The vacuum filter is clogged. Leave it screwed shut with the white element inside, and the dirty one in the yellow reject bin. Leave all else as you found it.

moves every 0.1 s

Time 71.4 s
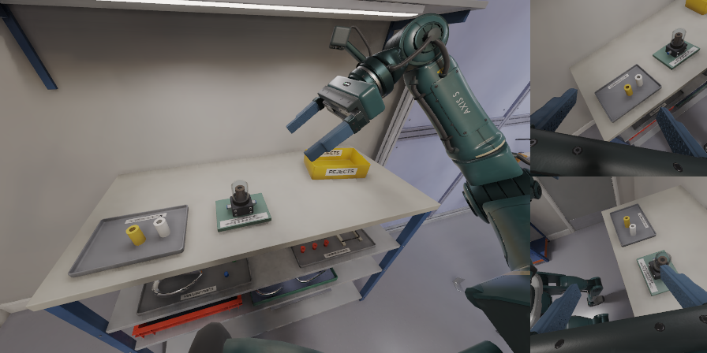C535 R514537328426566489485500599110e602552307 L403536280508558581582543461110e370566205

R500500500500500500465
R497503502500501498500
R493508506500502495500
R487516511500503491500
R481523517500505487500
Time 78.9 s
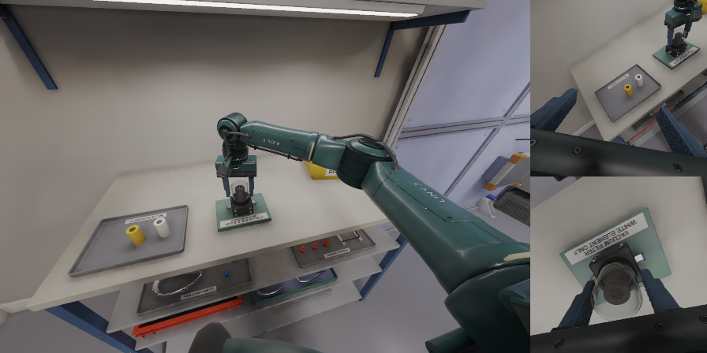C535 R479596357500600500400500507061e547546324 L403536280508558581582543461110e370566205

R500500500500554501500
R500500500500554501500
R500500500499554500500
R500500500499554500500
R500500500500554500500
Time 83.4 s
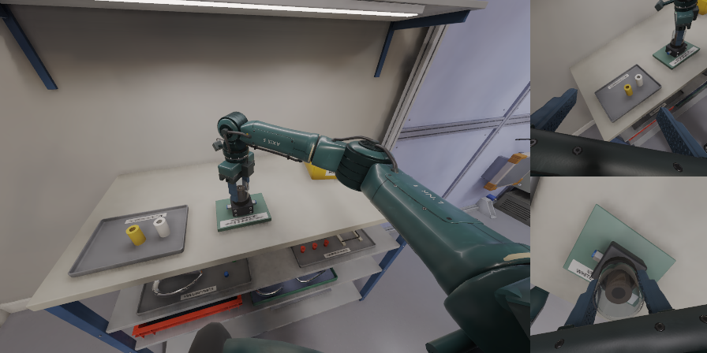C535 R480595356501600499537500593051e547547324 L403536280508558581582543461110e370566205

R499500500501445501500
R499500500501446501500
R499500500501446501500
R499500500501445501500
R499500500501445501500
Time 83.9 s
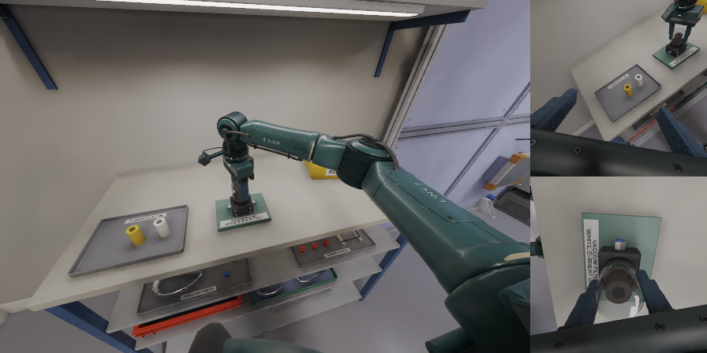C535 R480595356501600500439501579051e547546324 L403536280508558581582543461110e370566205

R499500500500446501500
R499500500500446501500
R500500500500446501500
R500500500500445501500
R500500500500446501500
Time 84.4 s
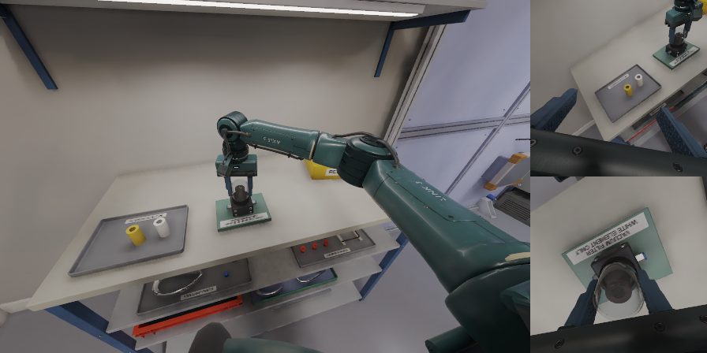C535 R480595356501600500401501487051e547545325 L403536280508558581582543461110e370566205

R500500500500446501500
R500500500500445501500
R500500500500454501500
R500500500500476500500
R500500500500493500500
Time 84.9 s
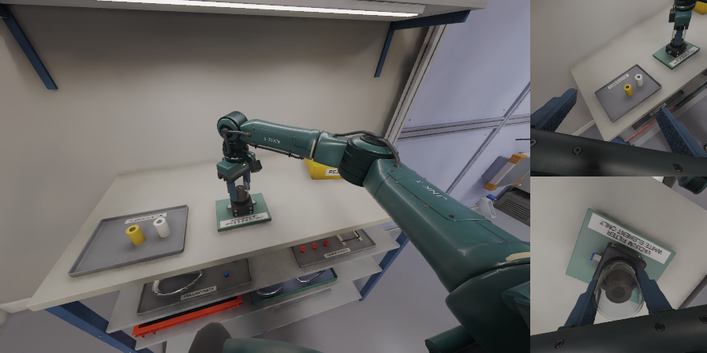C535 R480595356501600500443500418051e547544325 L403536280508558581582543461110e370566205

hold
hold
R500500500500500501514
R500500500500500501510
R500500500500500500500
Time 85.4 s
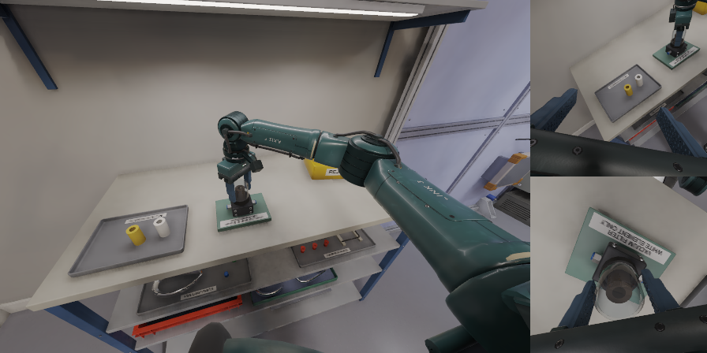C535 R480595356500600500444500417063e548545325 L403536280508558581582543461110e370566205

hold
R500500500500509500500
R500500500500530500500
R500500500500547500500
R499500500499554500500
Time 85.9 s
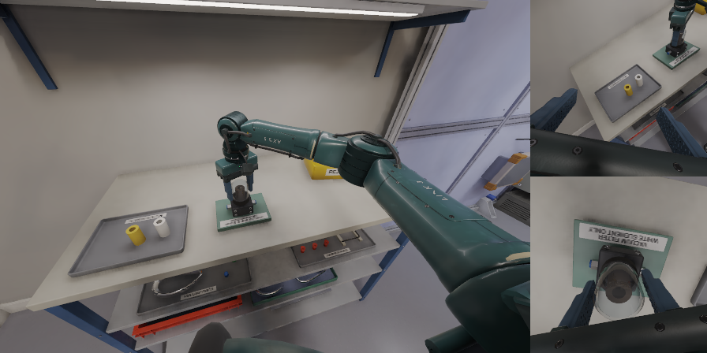C535 R480595356500600500416500446061e547545325 L403536280508558581582543461110e370566205

R500500500499555501500
R500500500500554500500
R500500500500554500500e499504500
R500500500500554500500
R501501500500554500500
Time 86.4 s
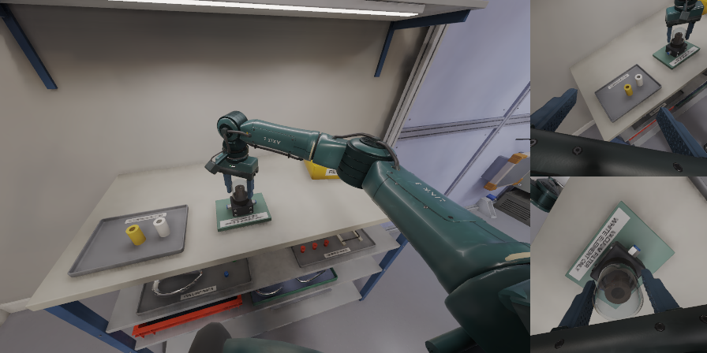C535 R479595356500600500411500546061e547546325 L403536280508558581582543461110e370565205

R500500500500555500500
R500500500500555501500
R500500500500554501500
R500500500500554500500
R500500500499554500500
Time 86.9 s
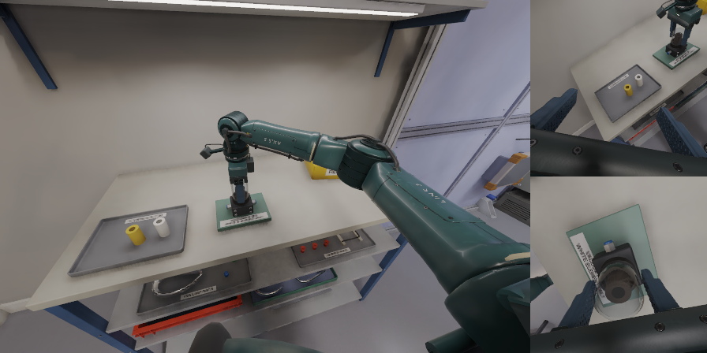C535 R480595356500600500495500600061e547547324 L403536280508558581582543461110e369565205

R500500500499554500500
R500500500500555500500
R500500500500555500500
R500500500500554500500
R500500500500554500500e498505500
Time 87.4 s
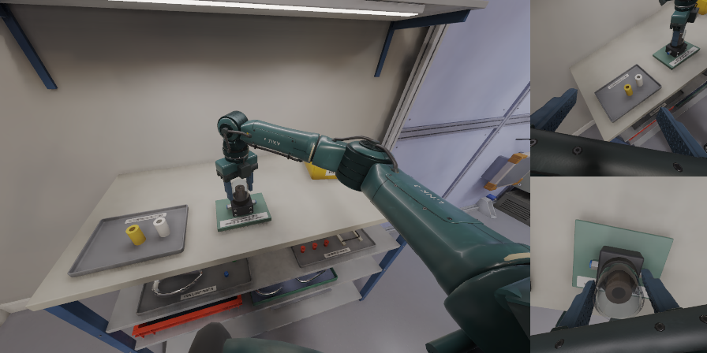C535 R480595356500600500584500555061e547547324 L403536280508558581582543461110e369565205

R500500500500554500500
R500500500500554500500
R500500500500554500500
R500500500500555500500
R500500500500555500500
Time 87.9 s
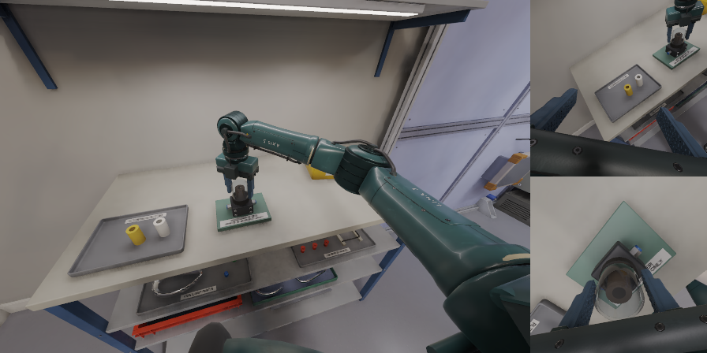C535 R480595356500600500590500455061e546549324 L403536280508558581582543461110e369565205

R500500500500554501500
R500500500500554501500
R500500500499554500500
R500500500499554500500
R500500500500546500500
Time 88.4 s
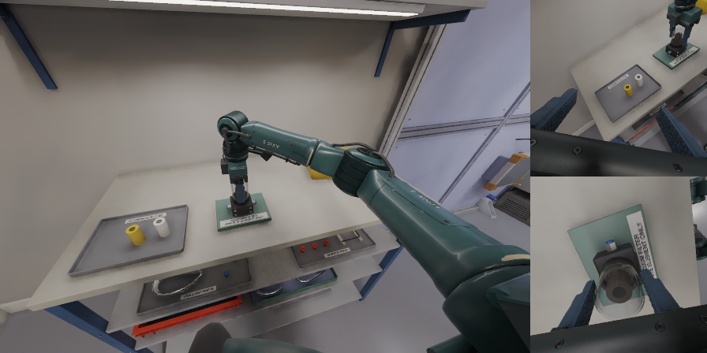C535 R480595356500600500508500400061e546551324 L403536280508558581582543461110e369565205

R500500500500525500500
hold
hold
R500501500500500500481
hold
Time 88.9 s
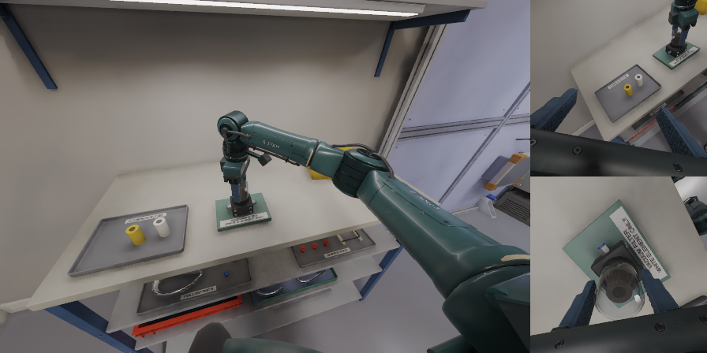C535 R480595357500600500485500401056e546551324 L403536280508558581582543461110e369565205

R500500500
hold
R500500500500491500500
R500500500500470500500
R500500500500453500500
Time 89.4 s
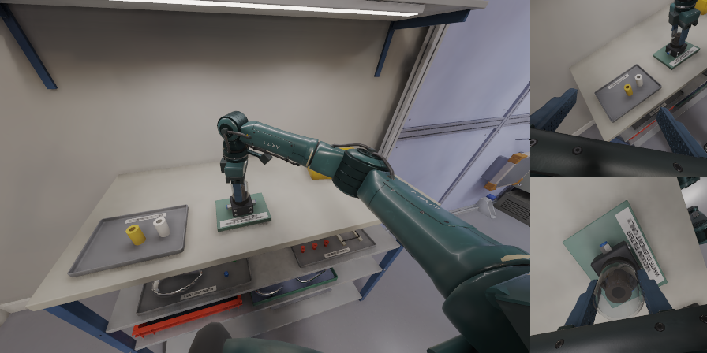C535 R479595356500600500506500400051e546551324 L403536280508558581582543461110e369565205

R500500500500446500500
R500500500501445500500
R500500501501446500500
R500500501501446500500
R500500501501445500500
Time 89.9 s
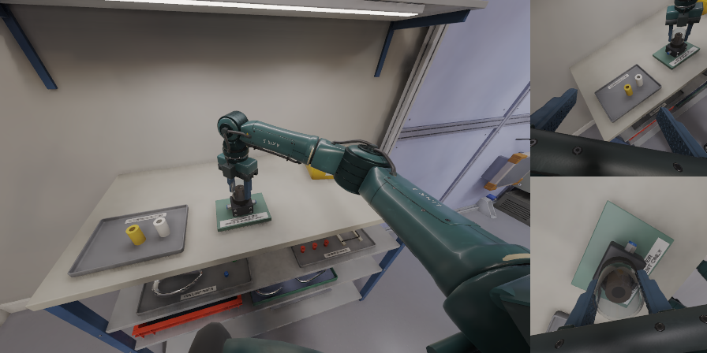C535 R479595356500600499589500454051e546549324 L403536280508558581582543461110e369565205

R500500501501446500500
R500500501501446500500
R500500501501446500500
R500500501501445500500
R500500501501445501500
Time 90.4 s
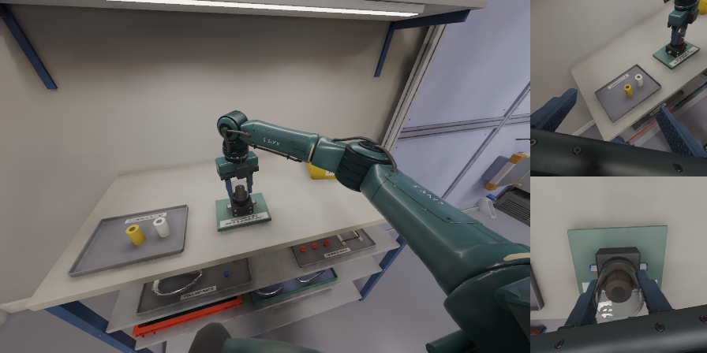C535 R480594356501600499584500553051e546547324 L403536280508558581582543461110e369565205

R499500501501446501500
R499500501501446501500
R499500501501445501500
R499500501501445501500
R499500500501446501500
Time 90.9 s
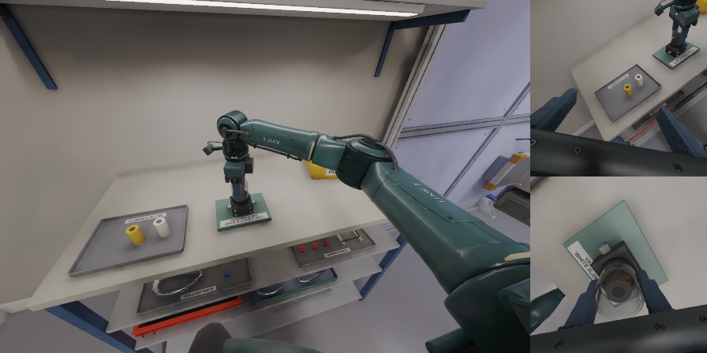C535 R480594356501600500496501600051e546546325 L403536280508558581582543461110e369565205

R499500500501446501500
R499500500500445501500
R499500500500445501500
R499500500500446501500
R499500500500446501500
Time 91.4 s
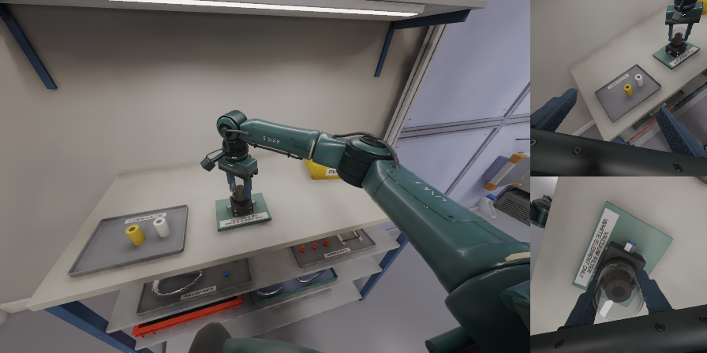C535 R480594356501600500412501548051e547545324 L403536280508558581582543461110e369565205

R499500500500445501500
R500500500500445501500
R500500500500446501500
R500500500500446500500
R500500500500445500500
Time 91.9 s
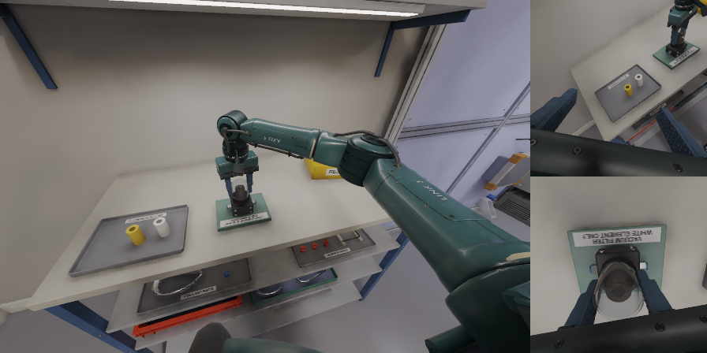C535 R480594356501600500414501448051e547544325 L403536280508558581582543461110e369565205

R500500500500454500500
R500500500500475500500
hold
hold
R500500500500500500514
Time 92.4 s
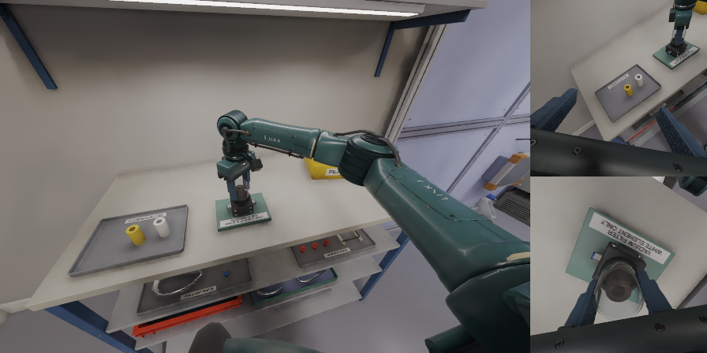C535 R480594356500600500444500417051e547544325 L403536280508558581582543461110e369565205

R500500500500500500510
hold
hold
R500500500500502500500
R500500500500519500500
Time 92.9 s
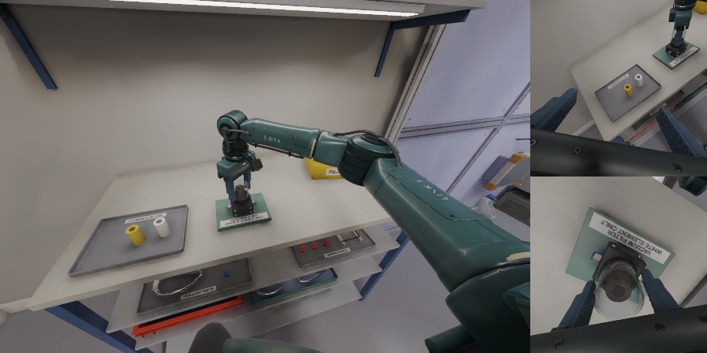C535 R480594356500600500443500418061e547544325 L403536280508558581582543461110e369565205

R500500500500540500500
R500500500500552501500
R500500500500554501500
R500500500499554500500
R500500500499555500500
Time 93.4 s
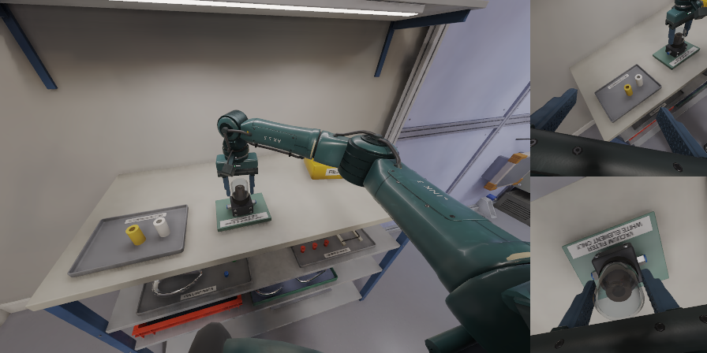C535 R480594357500600500400500495061e547544325 L403536280508558581582543461110e369565205

R500500500500555500500
R500500500500554500500e501505499
R500500499500554501500
R500501500500554501500
R500500500500554500500
